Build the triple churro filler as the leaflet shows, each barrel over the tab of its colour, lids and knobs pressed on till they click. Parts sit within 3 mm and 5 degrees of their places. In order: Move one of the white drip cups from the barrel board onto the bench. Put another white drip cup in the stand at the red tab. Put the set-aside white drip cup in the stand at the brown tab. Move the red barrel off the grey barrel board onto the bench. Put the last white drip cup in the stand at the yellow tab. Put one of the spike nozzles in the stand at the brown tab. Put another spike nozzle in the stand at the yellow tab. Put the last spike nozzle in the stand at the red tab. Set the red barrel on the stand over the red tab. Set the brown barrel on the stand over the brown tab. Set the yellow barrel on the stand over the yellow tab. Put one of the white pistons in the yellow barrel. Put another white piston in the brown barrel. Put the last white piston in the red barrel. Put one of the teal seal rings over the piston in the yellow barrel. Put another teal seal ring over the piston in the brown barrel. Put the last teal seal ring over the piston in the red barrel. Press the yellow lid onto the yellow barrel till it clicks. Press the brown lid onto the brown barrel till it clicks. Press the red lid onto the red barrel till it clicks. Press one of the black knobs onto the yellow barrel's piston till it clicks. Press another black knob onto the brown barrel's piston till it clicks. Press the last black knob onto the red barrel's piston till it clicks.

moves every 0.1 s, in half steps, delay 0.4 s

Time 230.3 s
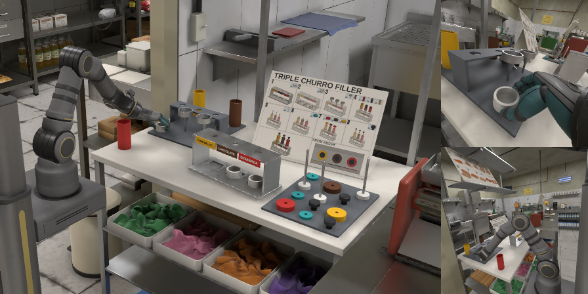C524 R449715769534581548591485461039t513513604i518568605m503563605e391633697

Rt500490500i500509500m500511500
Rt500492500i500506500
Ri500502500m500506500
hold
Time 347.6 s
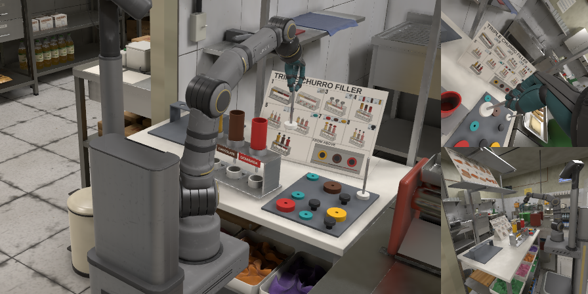C524 R553633660500600500564500577001t512531605i520542606m506546605e495615579

R385490565499494502500
R410518551500494500500
R437536535500494500500
R463544521
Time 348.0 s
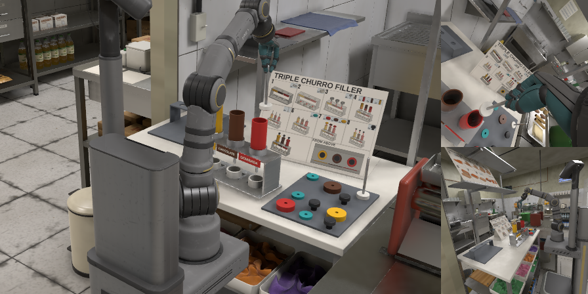C524 R534623670500600500561500579001t513531605i520542606m506546605e493616586

R481542510
R494532504
R497522501
R500512500
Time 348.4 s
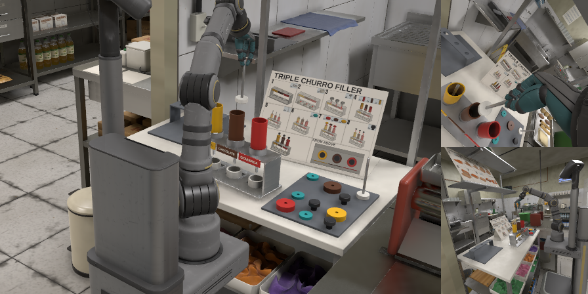C524 R519624679500600500559500581001t513531605i520542606m506546605e490616590

hold
hold
hold
hold
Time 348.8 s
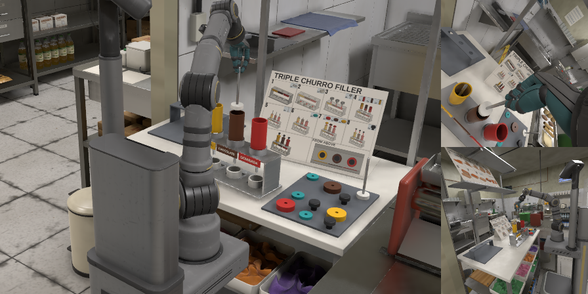C524 R516629680500600500558500581001t513531605i520542606m506546605e490616588

hold
hold
hold
hold
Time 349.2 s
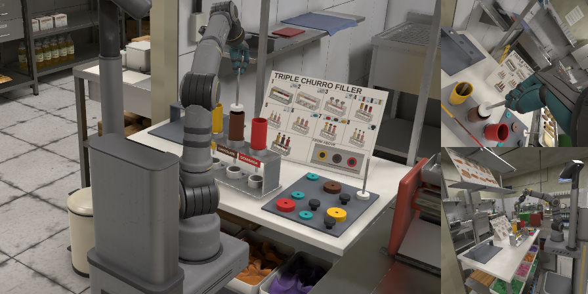C524 R516630680500600500558500582001t513531605i520542606m506546605e490616587

hold
hold
R504500499
hold
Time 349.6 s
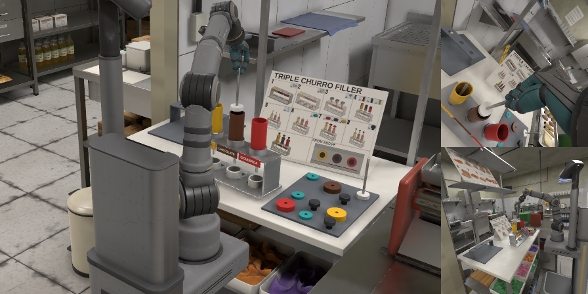C524 R516630680500600500558500581001t513531605i520542606m506546605e490616587

hold
hold
hold
hold
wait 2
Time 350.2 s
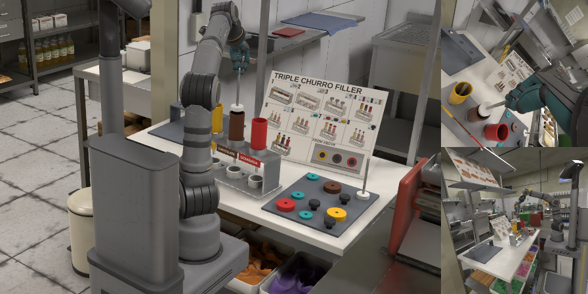C524 R516630680500600500558500581001t513531605i520542606m506546605e490616587

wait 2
R501508496
R503518492
R503536492
R502552494
R503580499
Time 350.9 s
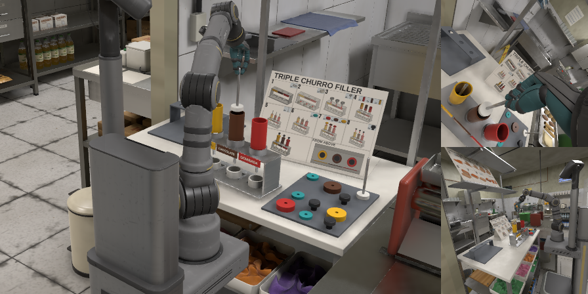C524 R516630680500600500558500581001t513531605i520542606m506546605e490616587

R502602501
R500612500
R500604500
R500582500
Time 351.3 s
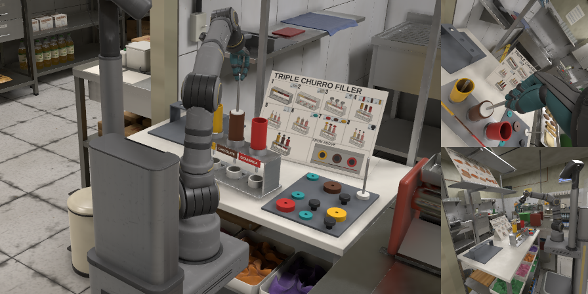C524 R516636679500600500558500581001t513531605i520542606m506546605e491615584

R500556500
R502532501
hold
hold
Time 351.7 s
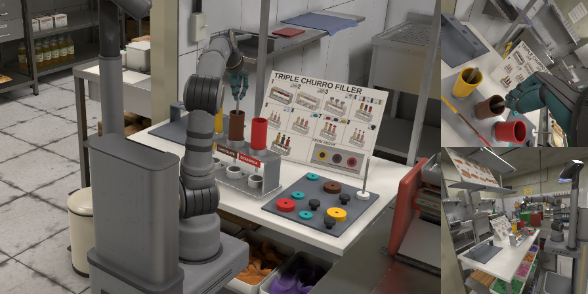C524 R516652680500600500558500581001t513531605i520542606m506546605e493615580

R503502499
hold
hold
R502504501t501503499i500502500
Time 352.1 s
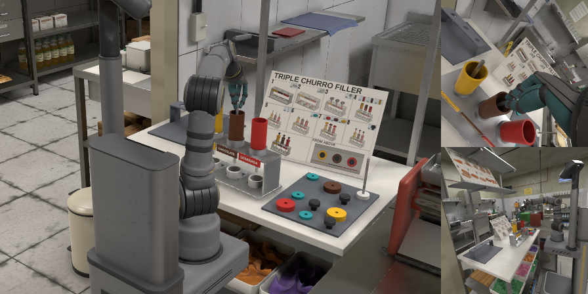C524 R516657680500600500558500581000t513531605i520542606m506546605e493615579

Rt500501500i500501500m500499500
Rt500499500m500501500
Rt500498500i500502501m500502500
Rt500498500i500504501m500503500
R503498499t500498500i501506501m500503500
R503484499t500495500i500509501m500506500
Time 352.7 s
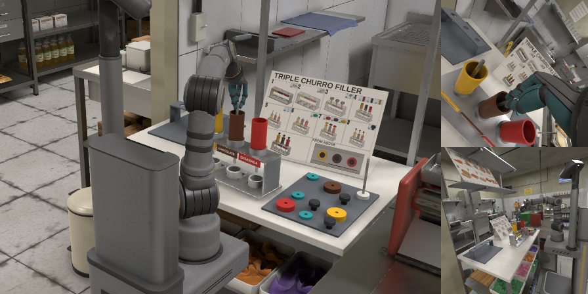C524 R516657680500600500558500581001t513531605i519542605m505546605e493615579

R504468499t500493500i500514501m500507500
R512454496500502500500t500496500i500511500m500505500
R526452492500506500500i501509499m500502500
R559472483500510500500i501503499e511500498
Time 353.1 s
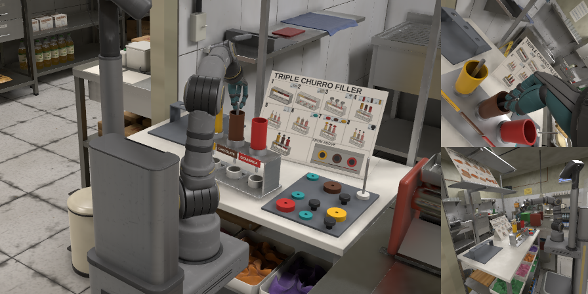C524 R516658680500600500558500581005t512528605i519543606m505550605e493615579

R592498474500514500500t500501500i501499499m500498500
R618522466500518500500
R635534461500520500500m500499500
R643538458500520500500
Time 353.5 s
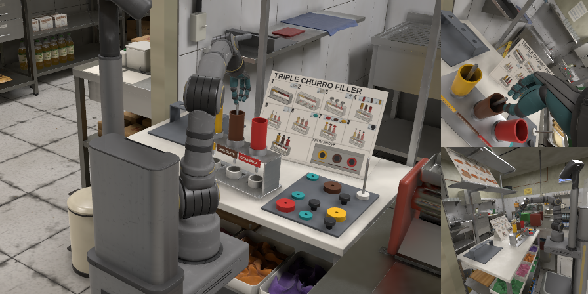C524 R518652679500600500559500581019t512524605i519555606m506555605e493615579

R647540457500520500500
R647540457500520500500
R647540457500522500500
R647540457501522498500
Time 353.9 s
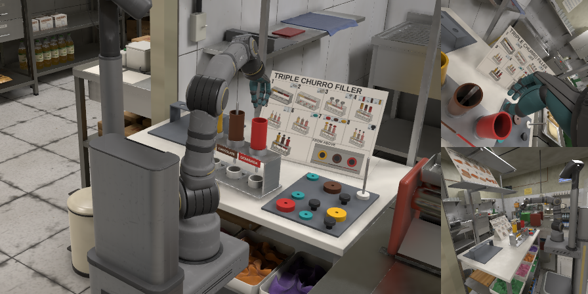C524 R535654674500600500566500575017t512524605i520553605m506554605e495615579

R647538457501522498500
R648540455501522498500
R648540455501522498500
R648540455501522498500
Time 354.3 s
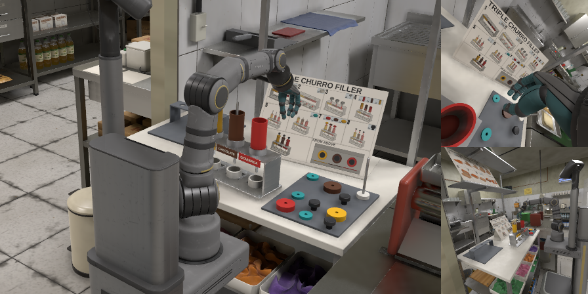C524 R557660668499600500574501568017t512524605i520553605m506554605e494615584

R648540455501522498500
R647542457500520500500
R645542458500520500500
R635542461500520500500
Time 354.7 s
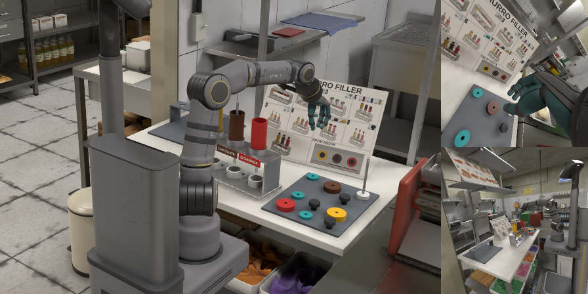C524 R579666662499600500581501559017t512524605i520553605m506554605e495618597

R619542464501518498500
R588540474501514498500
R555536484
R526526492
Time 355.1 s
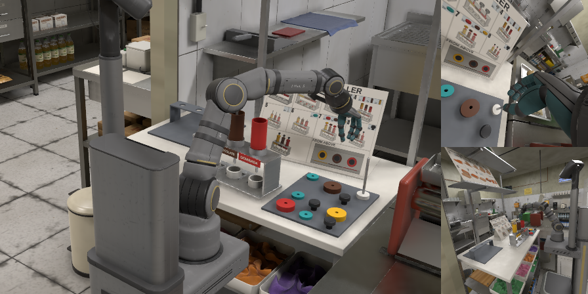C524 R601672656499600499587501550017t512524605i520553605m506554605e506625608

hold
R504504499501502498500
hold
hold
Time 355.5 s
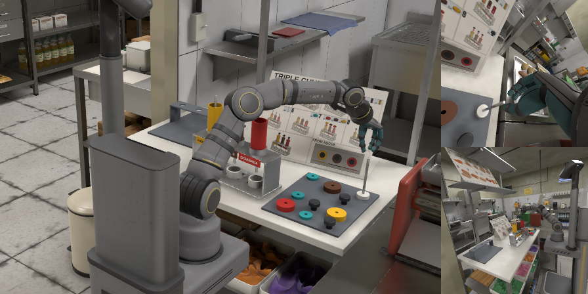C524 R614678652499600499590501544017t512524605i520553605m506554605e518632612

hold
hold
hold
hold
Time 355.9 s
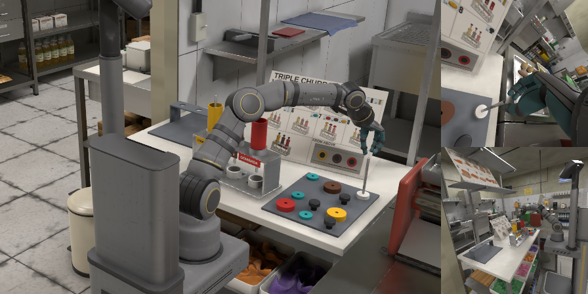C524 R615679652500600500590500543017t512524605i520553605m506554605e519633612

R498500499
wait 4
R500508500
R502518501
R502534501e500508511
R502544501t500504500i500497500m500498500
R500544500t500506500i500495500m500495500
R500536500t500506500i500495500
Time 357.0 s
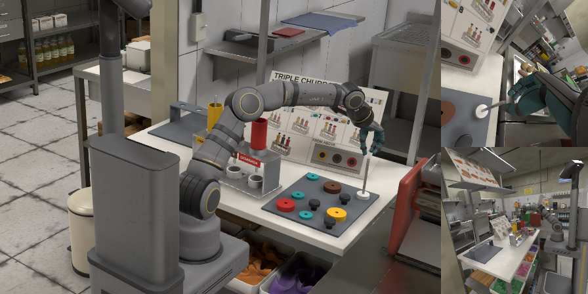C524 R615680652500600500590500543017t512524605i520553605m506554605e518633612

R500522500t500506500i500495500m500495500
R500510500502500501500t500506500i500495500m500495500
R500504500t500506500i500495500m500495500
Rt500501500m500497500
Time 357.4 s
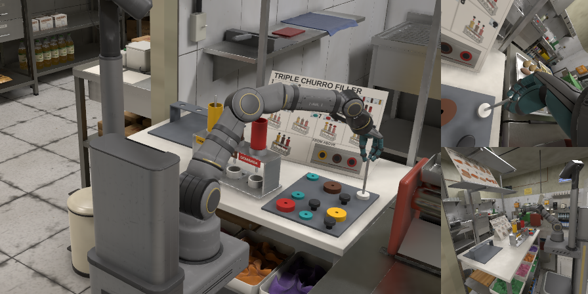C524 R615686652500600500590500543010t513528605i520550605m506551605e518634614

Rt501505498i499498499m500499499
Ri499499499
hold
hold
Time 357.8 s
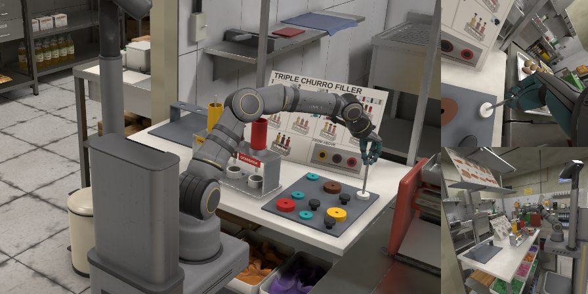C524 R615688652500600500590500543001t512533606i521546606m506546606e518634614

hold
R500484500
R496466501500498500500
R477438505500496500500
R452416508500492500500
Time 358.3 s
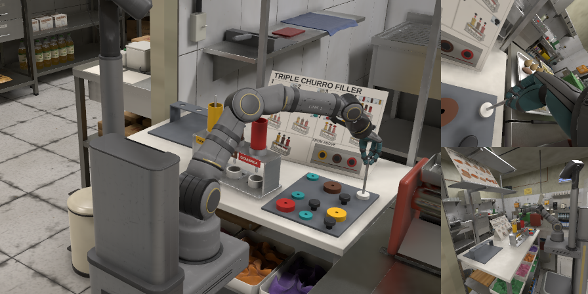C524 R615688652500600501590500543000t513533605i520546606m506547605e518634614

R422404515500490500500
R401402516500490500500
R388406517499490502500
R383408520499488502500
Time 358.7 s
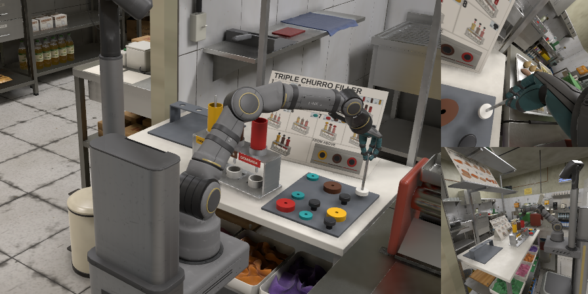C524 R613683652500600500590500544000t513533605i520546606m506547605e517633613

R381410519499488502500
R381410519499488502500
R381410519499488502500
R381410519499488502500
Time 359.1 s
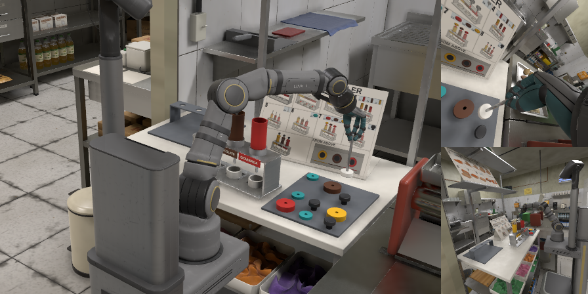C524 R599668655500600501588500548000t513534605i520546606m506547605e507625608

R381412519499488502500t500503499m500498499
R381412519499488502500
R380410521500488500500
R380408521500488500500
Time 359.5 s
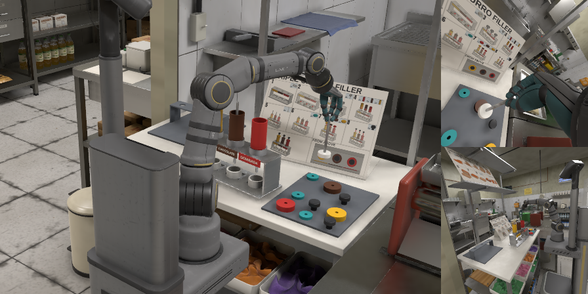C524 R581655658500600501584500554000t513534605i520546606m506547605e497619598

R380408521500488500500
R381410519500488500500
R385418518499488502500
R392432517499490502500
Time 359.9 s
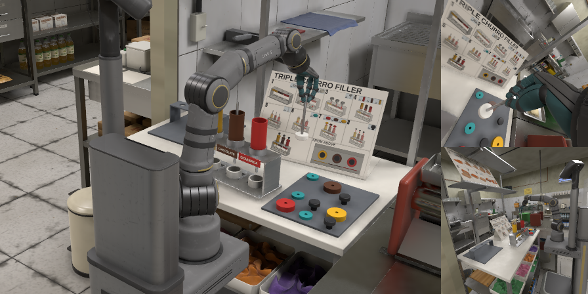C524 R563642660500600501581500559001t513533605i520546606m506547605e494616586

R409460516499490502500
R428490512497492501500
R454512509498492499500
R473524505e513500475
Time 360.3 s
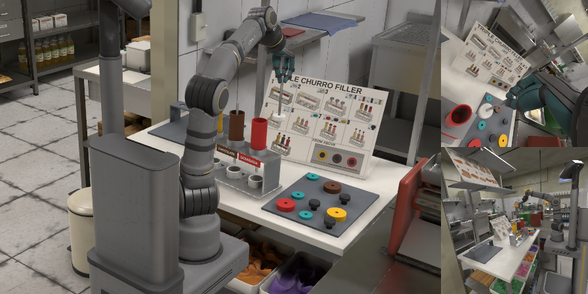C524 R545629663500600501577500564001t513533605i520546606m506547605e495615581

R489524502500496500500
R497520501
hold
hold
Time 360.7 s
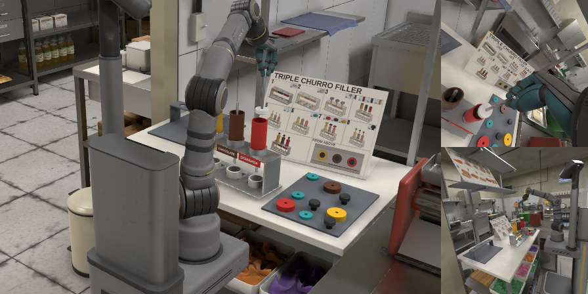C524 R534626665500600500574500567001t513533605i520546606m506547605e494615579

hold
hold
hold
hold
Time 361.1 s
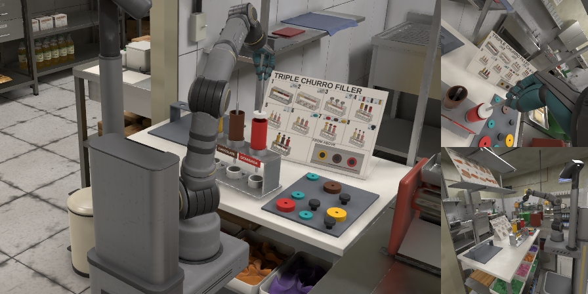C524 R533629665500600500573500568001t513533605i520546606m506547605e496615577

hold
hold
hold
hold
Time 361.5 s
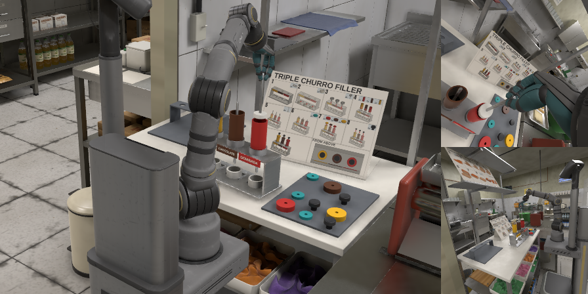C524 R533630665500600500573500568001t513533605i520546606m506547605e496615577

hold
hold
hold
R504512501
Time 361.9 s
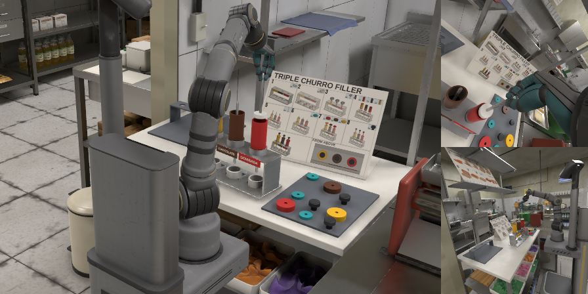C524 R533629665500600500573500568001t513533605i520546606m506547605e496615577

R506524502
R506538502
R504550501
R503576499
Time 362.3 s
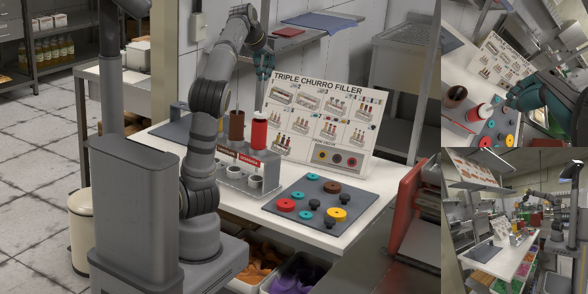C524 R533630665500600500573500568001t513533605i520546606m506547605e496615577

R501602498
R501614496
R499610496
R501586496
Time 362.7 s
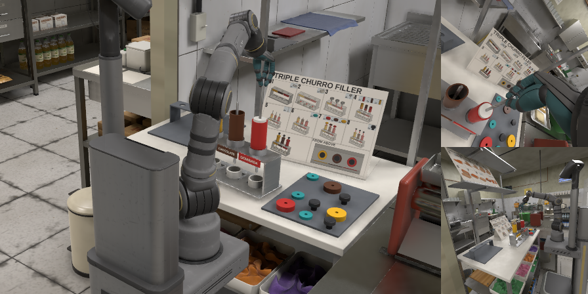C524 R533635665500600500573500568001t513533605i520546606m506547605e497615575

R501562498
hold
hold
R500506500
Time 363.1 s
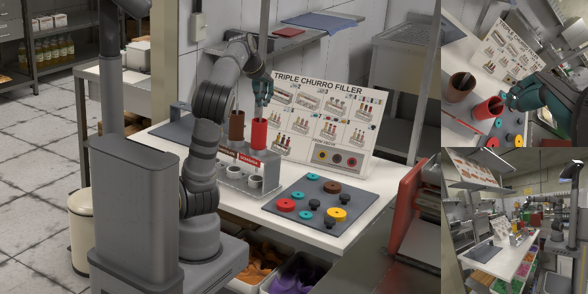C524 R533651665500600500573500568000t513533605i520546606m506547605e498616570

hold
R502502501
hold
Rt500502499
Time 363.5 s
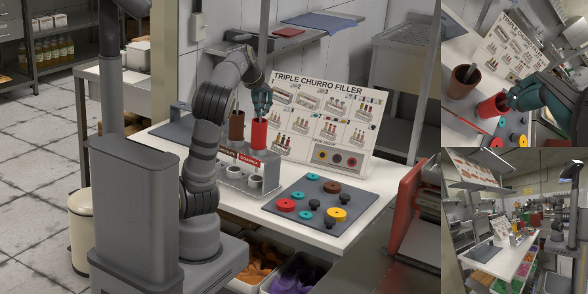C524 R533657665500600500573500568000t513533605i520546606m506547605e498616569

R502504501t500501500i500499500m500499500
Rt500499500i500501500m500501500
R502504501t500499500i500502500m500502500
Rt500498500i500503500m500503500
Rt500498500i500503500m500503500
R502498501t500494500i500506500m500506500
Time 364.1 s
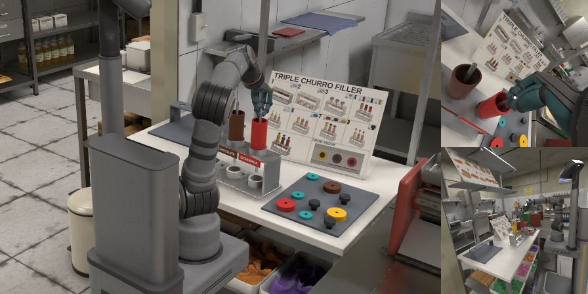C524 R533657665500600500573500568001t513533605i520546606m506546605e498616569

R502482501t500493500i500507500m500506501
R504464501t500498500i500501500m500501501
R511440504t500495500i500504500m500504500e504500512
R525430507500498500500t500491500i500509500m500509500
